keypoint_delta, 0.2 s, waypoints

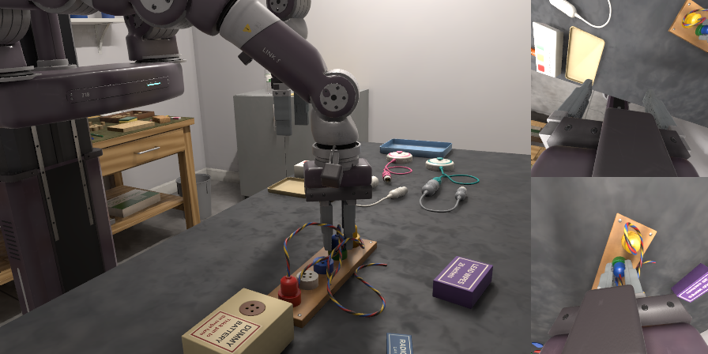R 94 300 631, 0 100 0, 100 0 -3, 21. L 45 159 868, 0 100 0, -38 0 -92, 94. Camera 341, -2 29 96, 100 6 0

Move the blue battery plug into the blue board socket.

R501484500520501499479501501 L499500500501499501501499501
